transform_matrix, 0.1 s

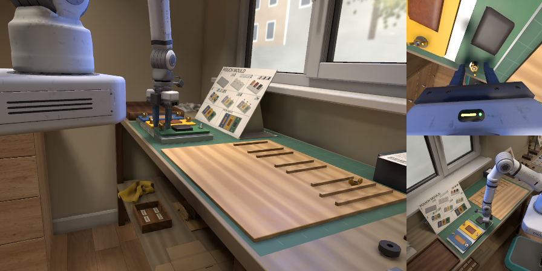R 440 196 57, 0 1 -100, 27 -96 -1, 44. Base. Camera -95 -633 270, 64 73 -24, 76 -65 5
matrix: 0.962 0.273 -0.005 0.440 0.273 -0.962 0.009 0.196 -0.002 -0.010 -1.000 0.057; gripper: 0.044
base: 0.000 0.000 0.000

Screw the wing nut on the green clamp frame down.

matrix: 0.790 0.613 0.001 0.435 0.613 -0.790 0.007 0.197 0.005 -0.005 -1.000 0.060
